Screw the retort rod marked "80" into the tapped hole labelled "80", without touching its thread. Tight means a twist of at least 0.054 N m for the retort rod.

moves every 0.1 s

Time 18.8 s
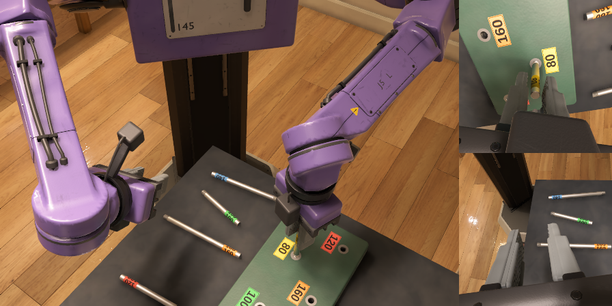C550 R468652369525565571594501466030e429587404 L525676357500600500439500579020e577608422

L500499500500435500500
L501499500500436500500e492484502
L501499500501436500500
L500500500501436500500e490485502
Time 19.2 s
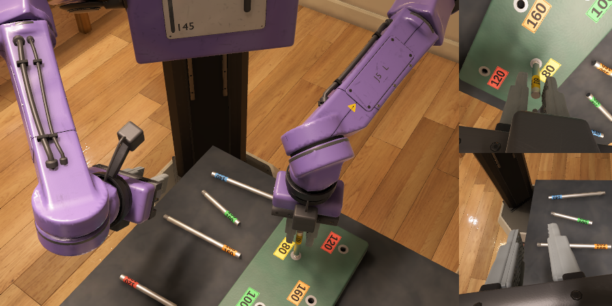C550 R468652369525565571594501466030e429587404 L525676357500600500401500511020e574602422

L500500500500436500500
L500500500500436499500
L500499500500436500500e486483503
L500499500500435500500
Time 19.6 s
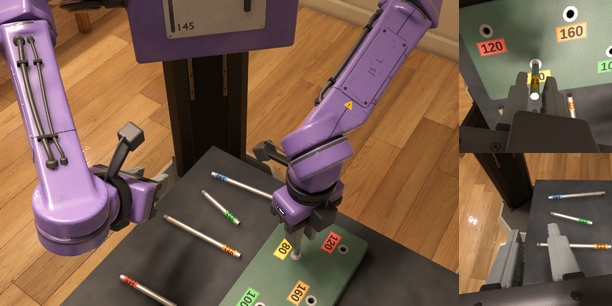C550 R468652369525565571594501466030e429587404 L525676357500600501422500437020e569595424

L500499500500435500500e486485504
L500500500500439500500
L500500500500458500500
hold
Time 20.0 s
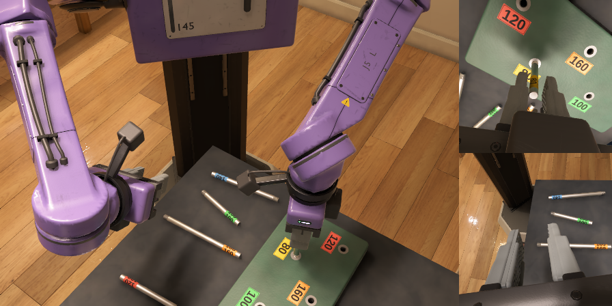C550 R468652369525565571594501466030e429587404 L525676357499600500483500401020e564590425

L500499501500494500500
L501500501500499500480
hold
hold
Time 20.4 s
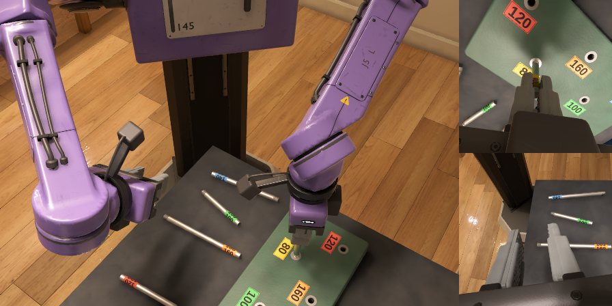C550 R468652369525565571594501466030e429587404 L525676357499600500488500401009e564590425

L500500499
hold
hold
L500500500500524500500
L500500500500547500500e514513496
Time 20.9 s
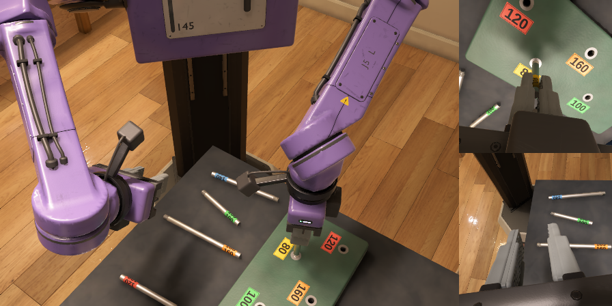C550 R468652369525565571594501466030e429587404 L525676357499600500482500402009e564590425

L500500500500564500500
L500500500500567500500e519520495
L500500500500568501500
L500500500500568501500
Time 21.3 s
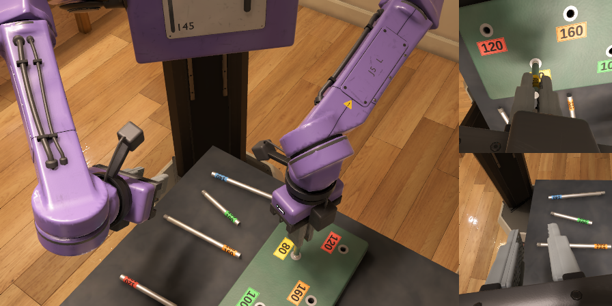C550 R468652369525565571594501465030e429587404 L525676357500600500411500454009e570596423

L500500500500569501500e514520496
L500500500500569500500
L500500500500569501500e512520497
L500500500500568501500e511521497
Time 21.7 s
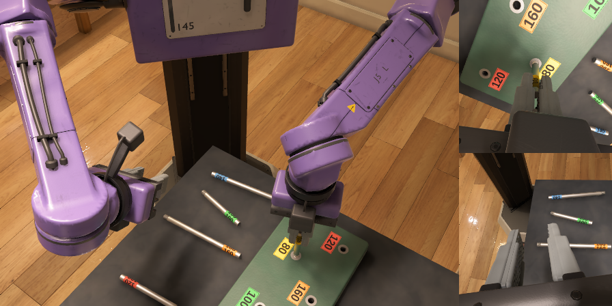C550 R468652369525565571594501466030e429587404 L525676357500600500407500536009e575603422

L500500500500568501500
L501500500500568500500e508519498
L501500500500569500500
L501500500500569501500e507521498
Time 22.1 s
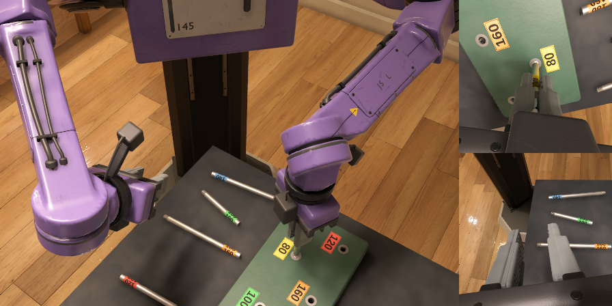C550 R468652369525565571594501466030e429587404 L525676357500600500466500594009e578610421

L501500500500569501500
L501500500500568501500e505521498
L501500500500568501500
L501500499500568501500e503519499
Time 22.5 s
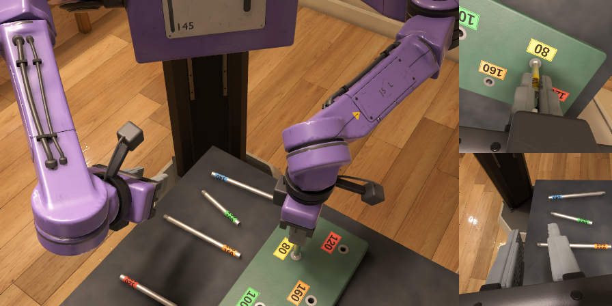C550 R468652369525565571594501466030e429587404 L525676357500600501547500588009e579617421

L501500499500569501500
L501500499500569501500e501518499
L501500499499569500500
L500500499499568500500e501520499
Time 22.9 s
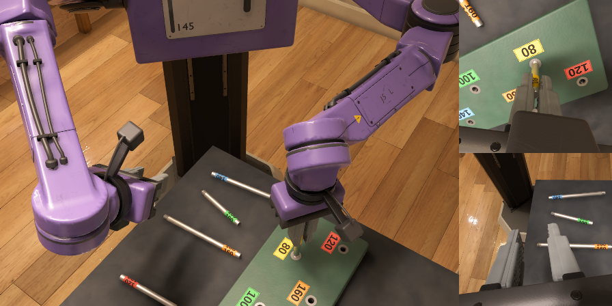C550 R468652369525565571594501466030e429587404 L525676357500600501597500523009e580623420

L500500499499568501500
L500500499500569501500e499519500
L500500499500569501500
L500500499500565501500e497519500
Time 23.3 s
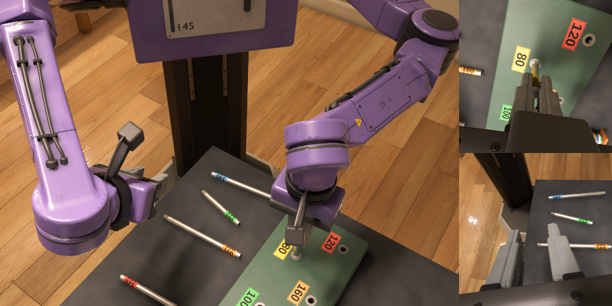C550 R468652369525565571594501466030e429587404 L525676357500600501582501442009e580629420

L500500499500545501500
L500500499499523500500
hold
hold
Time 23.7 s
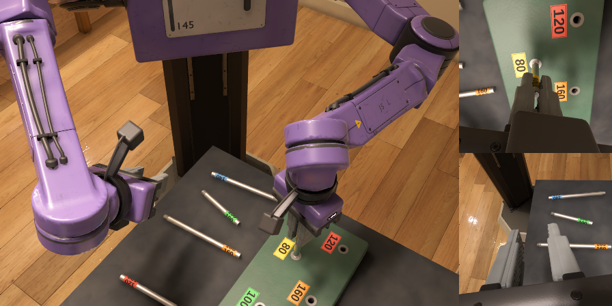C550 R468652369525565571594501466030e429587404 L525676357500600501561500421009e579633420

hold
L500500500500500500500
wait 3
L500500499500477500511
L500500499500455500500e502488500
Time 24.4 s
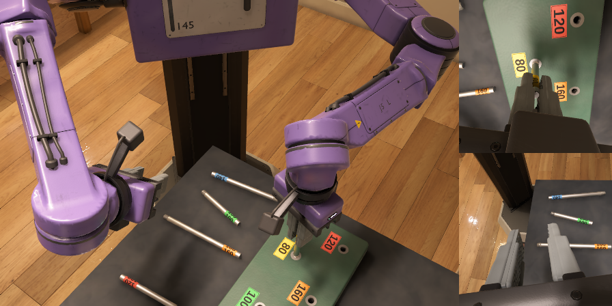C550 R468652369525565571594501466030e429587404 L525676357500600500565500424017e579632420

L499500499500440500500
L499500501500437500500e502485500
L499499501500436500500
L499500501500436500500e502487501
